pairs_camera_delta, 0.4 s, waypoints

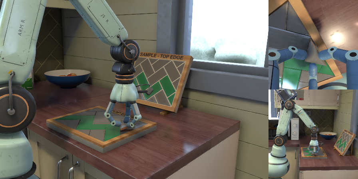R -33 122 865, -1 98 22, -21 21 -96, 25, tips 0 -22 132, 18 10 133, -17 9 133. Base. Camera 359, 1 -98 -22

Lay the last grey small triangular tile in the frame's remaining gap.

position x=-3 y=+10 z=+1 rotation rx=-0.2 ry=-0.8 rz=-0.9 grip=-15 thumb thumb_x=+0 thumb_y=+3 thumb_z=-2 index index_x=-5 index_y=-2 index_z=-3 middle middle_x=+4 middle_y=-2 middle_z=-2 | base forward=+0 left=+0 turn_left=+0.0
